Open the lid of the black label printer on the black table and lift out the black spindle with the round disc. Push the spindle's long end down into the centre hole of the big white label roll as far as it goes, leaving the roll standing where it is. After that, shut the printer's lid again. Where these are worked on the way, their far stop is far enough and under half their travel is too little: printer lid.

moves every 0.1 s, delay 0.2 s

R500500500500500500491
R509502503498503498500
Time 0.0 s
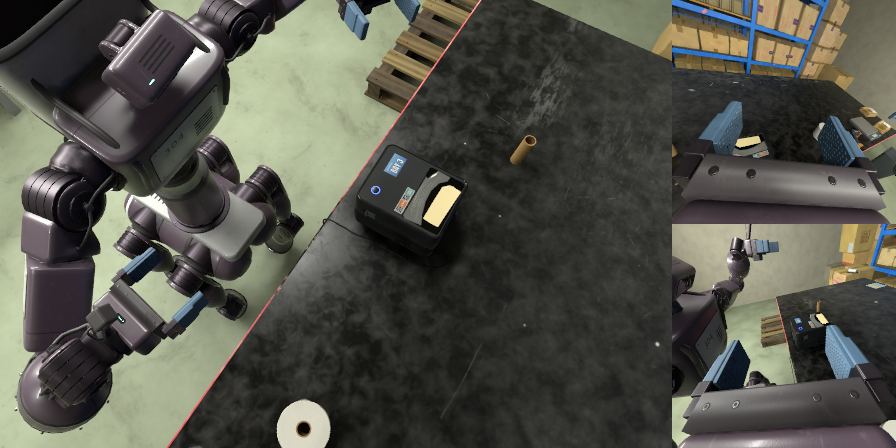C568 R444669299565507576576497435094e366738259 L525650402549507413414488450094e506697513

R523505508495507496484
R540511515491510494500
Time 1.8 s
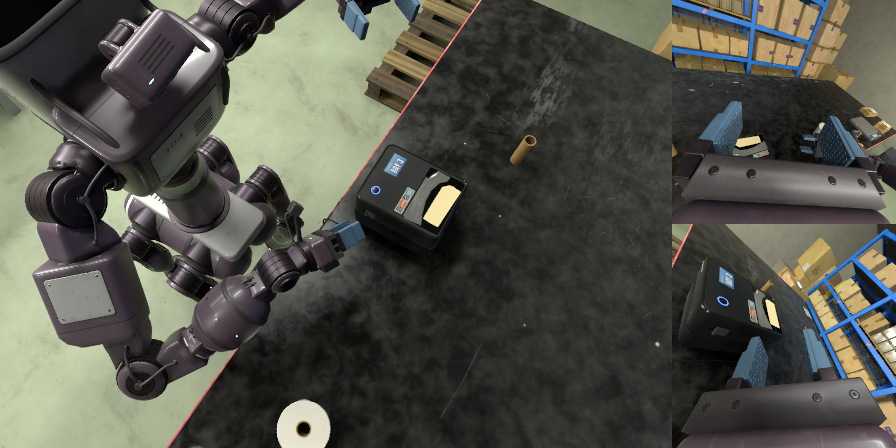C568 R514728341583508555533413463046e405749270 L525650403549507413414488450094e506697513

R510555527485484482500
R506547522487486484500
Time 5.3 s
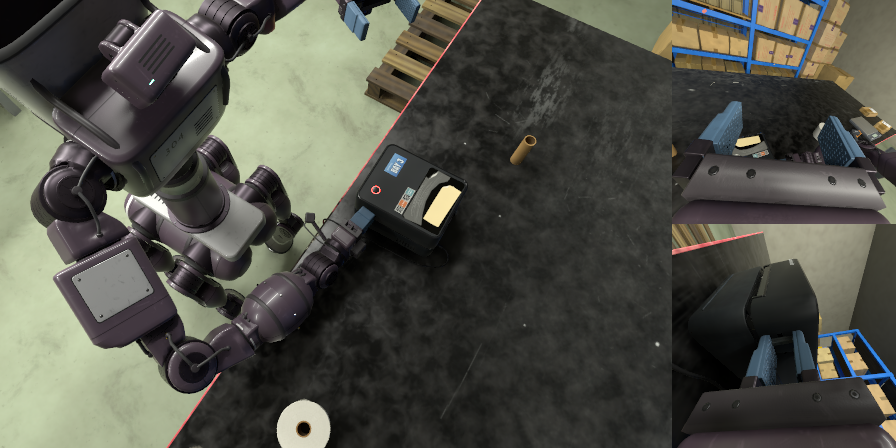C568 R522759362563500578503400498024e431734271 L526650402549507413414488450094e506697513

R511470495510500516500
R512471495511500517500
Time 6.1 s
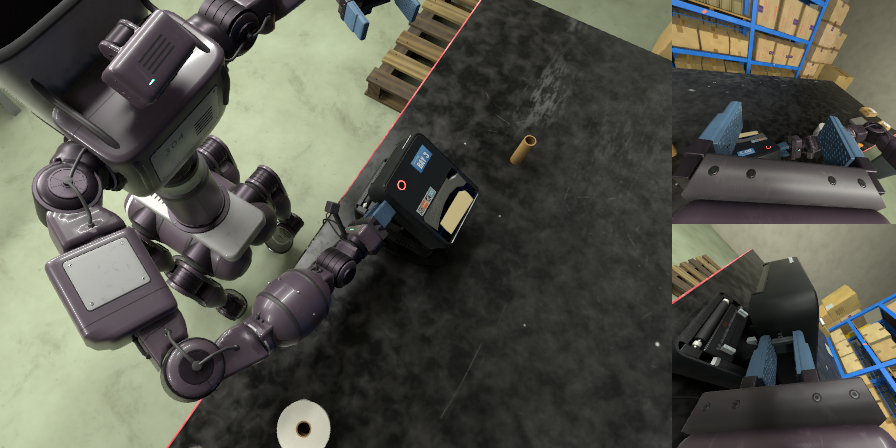C568 R531738356561508579546416473024e442704266 L525650402549507413414488450094e506697513

R522480490511500516500
R524481489510500516500
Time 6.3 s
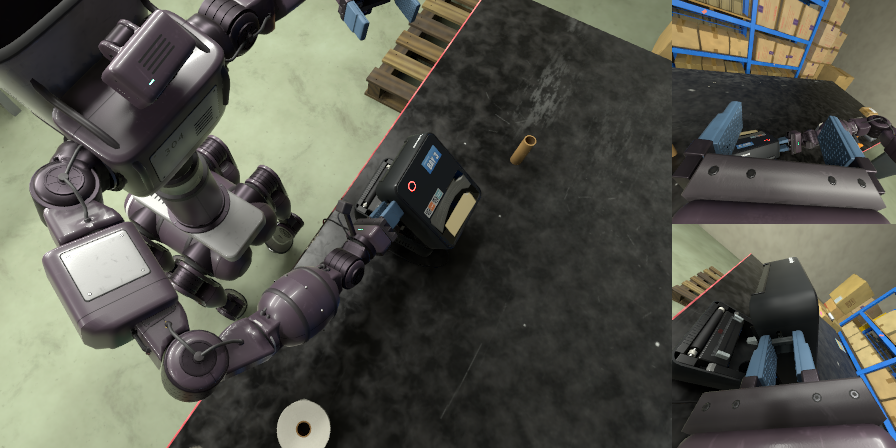C568 R534734354560510579556424467024e446694267 L525650402549507413414488450094e506697513

R524484488510500516500
R525485487510500517500
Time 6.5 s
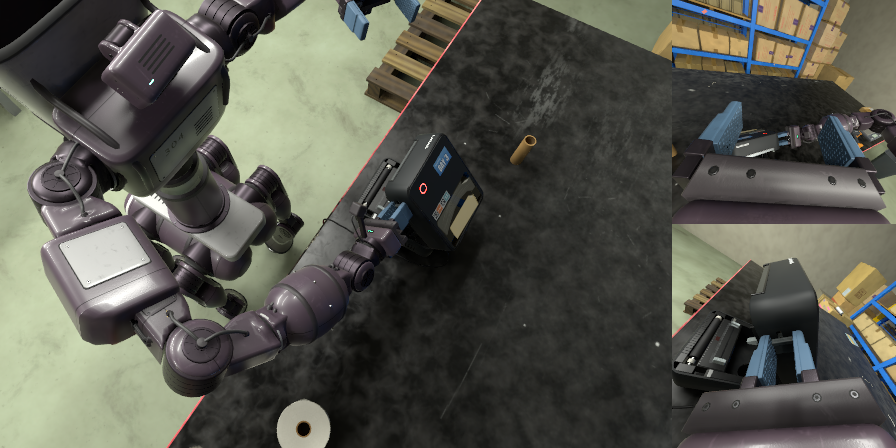C568 R539730351559511580565434462024e449685270 L525650402549507413414488450094e506697513

R526488487511500517500
R527490487511500517500
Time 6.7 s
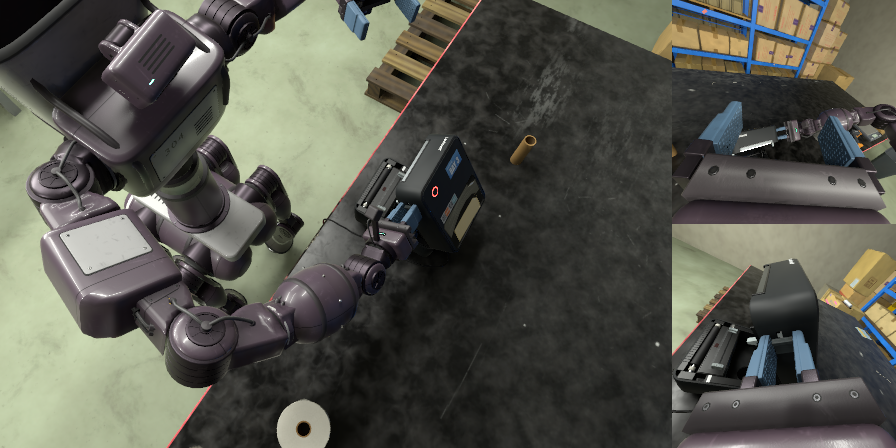C568 R543727349557512581572445458024e452678274 L525650402549507413414488450094e506697513

R527493487510500516500
R527495486510501516500
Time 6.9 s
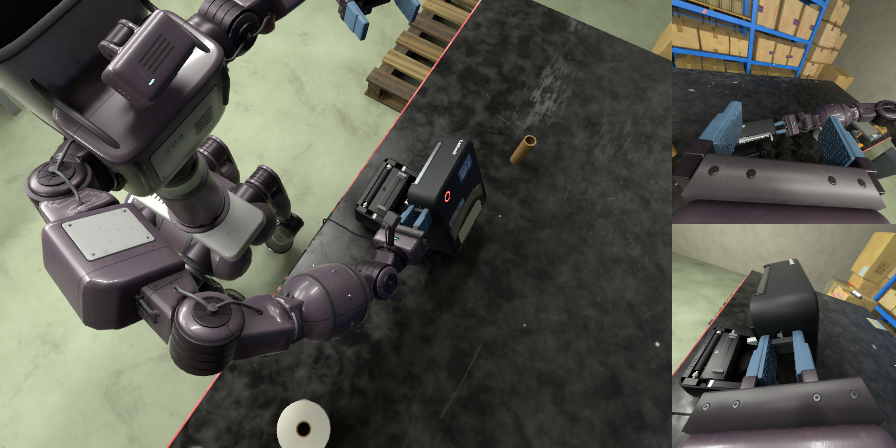C568 R548724346555513582578457454024e455673278 L525650402549507413414488450094e506697513

R527497486510501517500
R528499486510501517500
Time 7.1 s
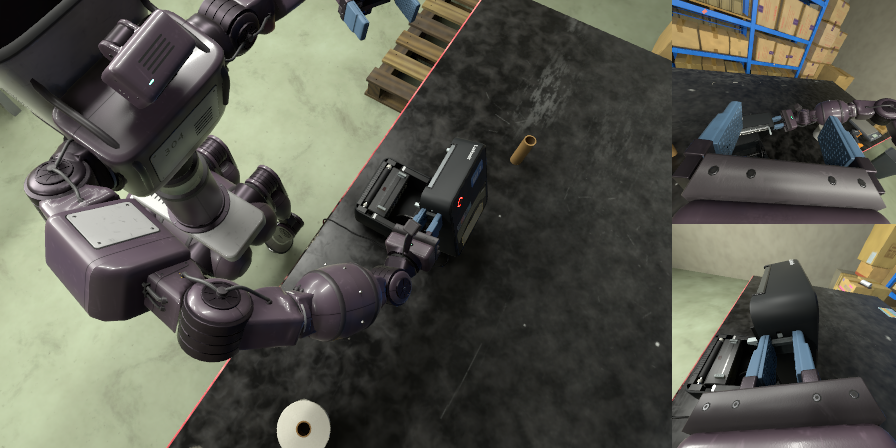C568 R553723342554513583582470452024e459671282 L525650402549507413414488450094e506697513

R528501486510500517500
R527504487510500516500
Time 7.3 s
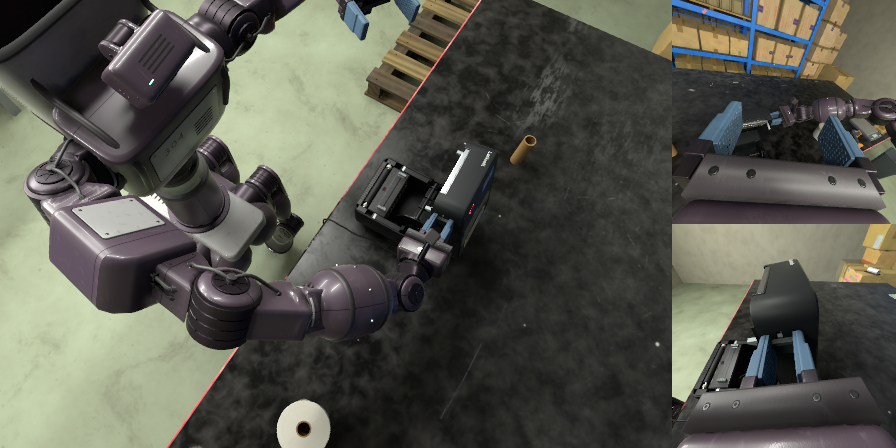C568 R559722339552514584585484450024e462671287 L525650402549507413414488450094e506697513

R525506487510501515500
R521506490508501512500
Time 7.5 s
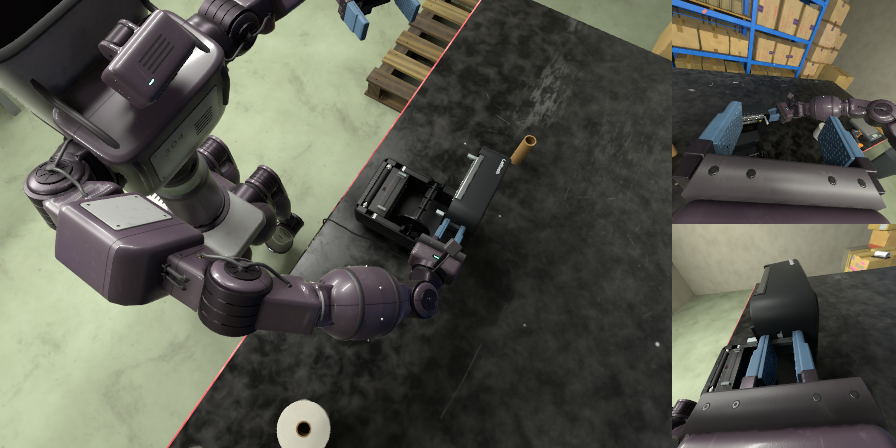C568 R564723336551514585586498449024e465674292 L525650402549507413414488450094e506697513

R515505494506500509500
R509503498503500505500
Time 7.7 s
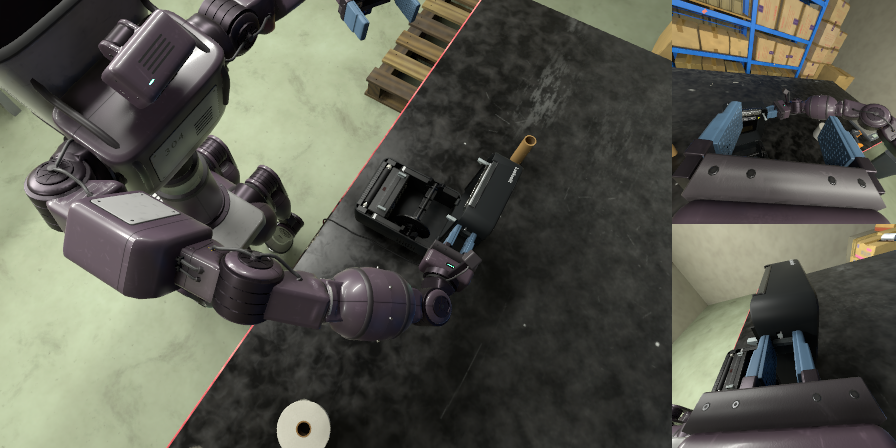C568 R569724333549514586586511449024e468679296 L525650402549507413414488450094e506697513

hold
hold
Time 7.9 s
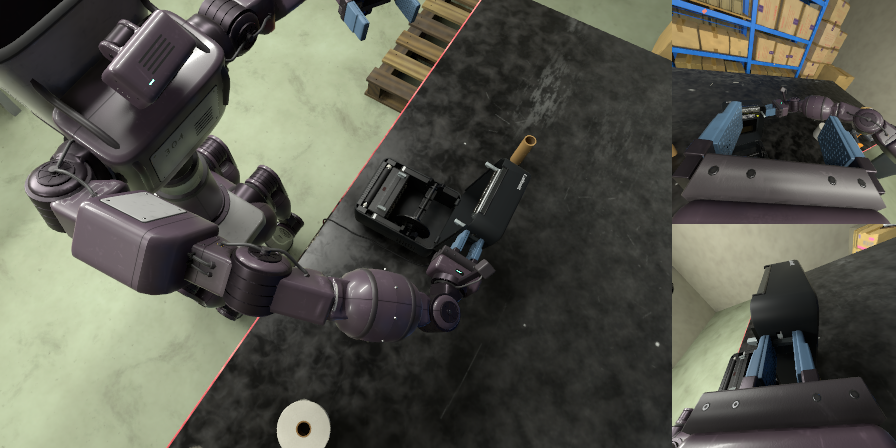C568 R572725331548514587584519450024e470685300 L525650402549507413414488450094e506697513

hold
R500500502500500500514
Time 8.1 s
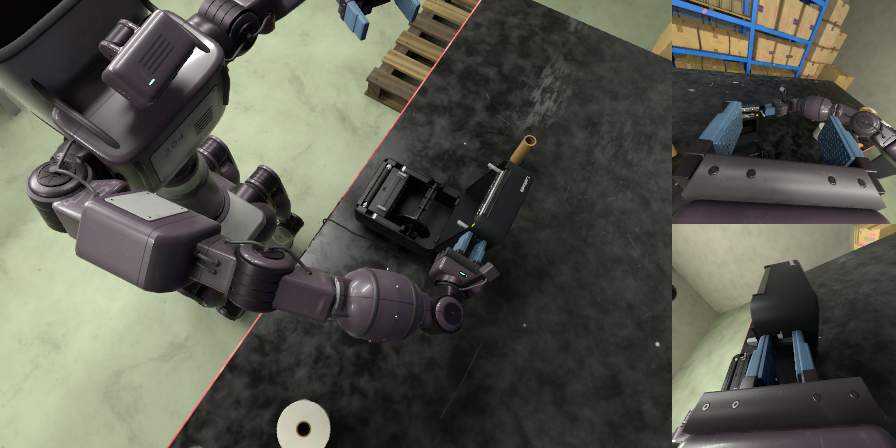C568 R573725331548514587584521450024e471687302 L525650402549507413414488450094e506697513

hold
hold
R501500502
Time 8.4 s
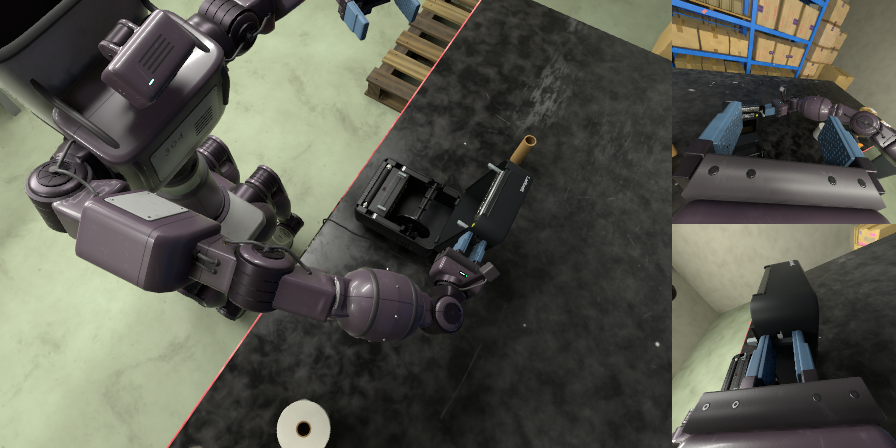C568 R573725331548514587584521450024e471687302 L525650402549507413414488450094e506697513

hold
hold
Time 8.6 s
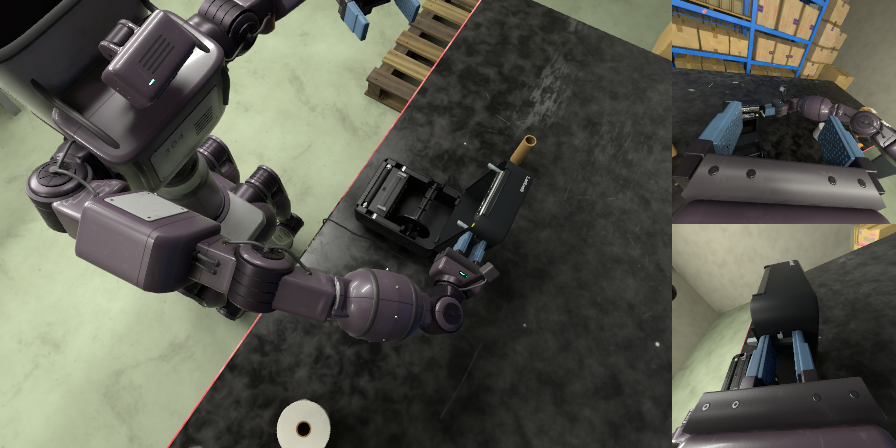C568 R573725331548514587584521450027e471686302 L525650402549507413414488450094e506697513

R499501500
R496500493500501500500
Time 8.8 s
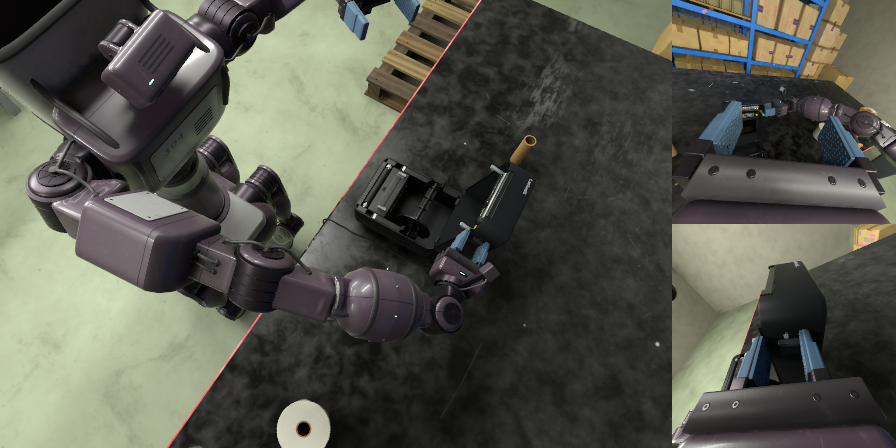C568 R573725331548514587584521450038e471687302 L525650402549507413414488450094e506697513

R493499485500504499496
R493505481503512497500
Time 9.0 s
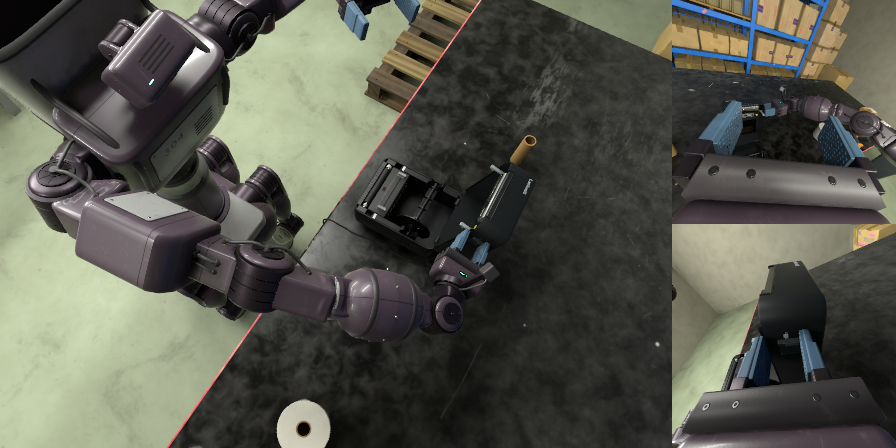C568 R573725330548514587584521450038e470686300 L525650402549507413414488450094e506697513

R495512483507521494494
R497521489510526493500
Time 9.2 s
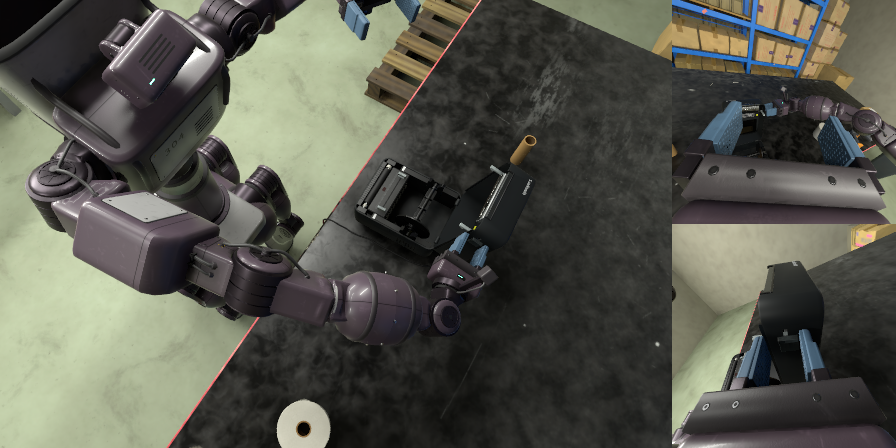C568 R572725328550513585583521448038e469684298 L526650403549507413414488450094e506697513

R497521493512527493500
R494522498514527495500
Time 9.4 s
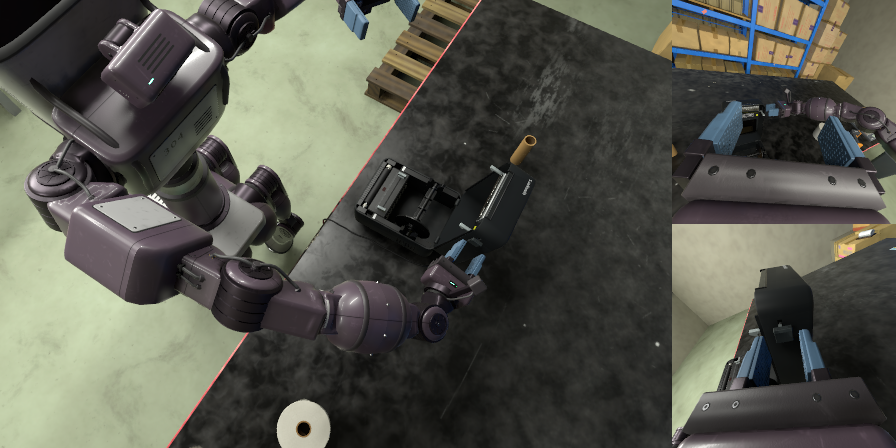C568 R570728324565505575573520435034e463685287 L525650402549507413414488450094e506697513

R491521501515526497496
R489520506513523501500e478550484
